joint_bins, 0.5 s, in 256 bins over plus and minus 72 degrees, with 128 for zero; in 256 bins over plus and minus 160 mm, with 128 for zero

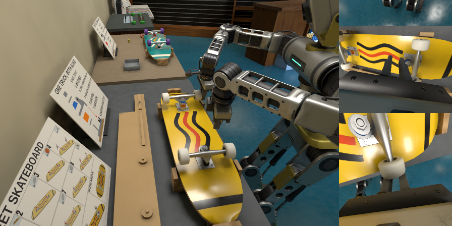R joints 95 30 -101 101 84 -93 58, 442 -141 114, 6 -25 -97, 22 -94 25, 17. L joints 106 58 -99 106 -69 79 46, 430 207 204, 0 -30 -95, 0 95 -30, 19. Torso joints 411. Base. Camera 560 812 645, 4 -83 -56, -100 -4 -1

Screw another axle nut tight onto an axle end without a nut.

122 126 126 126 123 131 129 37 128 128 128 127 128 128 127 44 128 128 128 128
